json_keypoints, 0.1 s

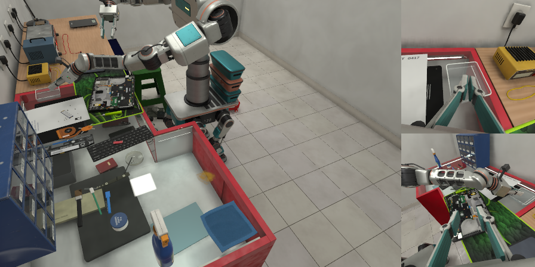R 534 -121 1047, 32 80 -50, 93 -37 0, 42. L 880 -21 852, 78 -30 -54, -36 -93 0, 3. Camera 670 1339 1595, -33 -65 -68, -90 43 3
{"right": {"points": [495.2, -217.1, 1107.5, 505.1, -109.1, 1047.4, 562.5, -132.3, 1047.2]}, "left": {"points": [786.3, 15.0, 917.6, 876.2, -31.7, 852.4, 884.6, -10.1, 852.4]}}

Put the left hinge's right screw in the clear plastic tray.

{"right": {"points": [495.2, -217.0, 1107.6, 505.1, -109.1, 1047.5, 562.5, -132.2, 1047.3]}, "left": {"points": [786.3, 15.0, 917.7, 876.8, -30.3, 852.4, 884.0, -11.4, 852.5]}}
